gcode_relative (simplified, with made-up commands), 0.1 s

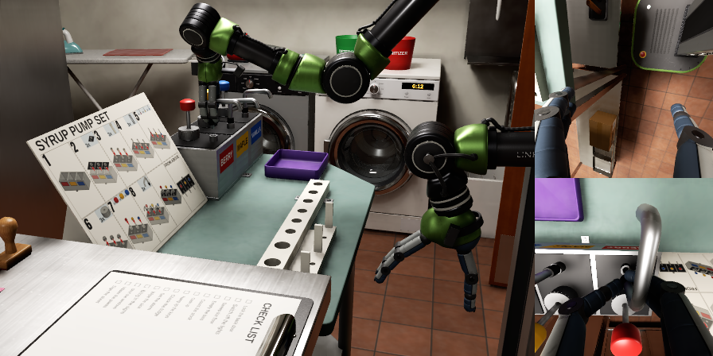R 646 -236 995, 0 0 -100, -7 100 0, 3, tips 0 -9 142, 12 10 145, -12 12 146. L 130 219 846, 25 0 -97, -97 3 -25, 126, tips 0 75 145, 12 -74 147, -12 -74 147. Base. Camera 181 1076 1340, 23 -91 -34, -97 -24 -1

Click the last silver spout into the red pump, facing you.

T1 G91 G1 X0.0 Y0.0 Z0.0 A0.0 B0.0 C0.0 S0.0
